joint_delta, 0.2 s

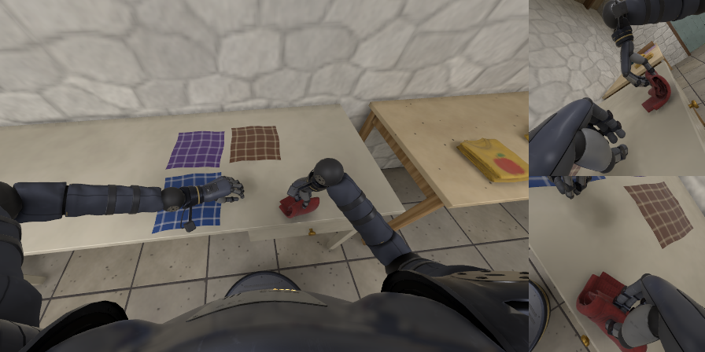R joints 11 26 -25 121 28 -101 14, 396 -170 867, -33 -14 -93, 86 36 -36, 9, tips 16 36 124, 21 60 125, 4 59 125, -12 56 122, -27 57 109. L joints 76 49 -124 106 61 18 2, 440 63 874, 18 -50 -85, -29 80 -53, 8, tips 15 -35 124, 21 -58 125, 4 -59 126, -12 -59 122, -28 -61 109. Torso joints 753. Base. Head -5 55. Camera 122 -6 1454, 57 -5 -82, -9 -100 0

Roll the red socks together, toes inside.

R573468465418523433481491t500512496i500492498m500498499r500499500l500500500 L501500499500499501501501t500500500i500500500m500500500r500500500l499499500 B500500500
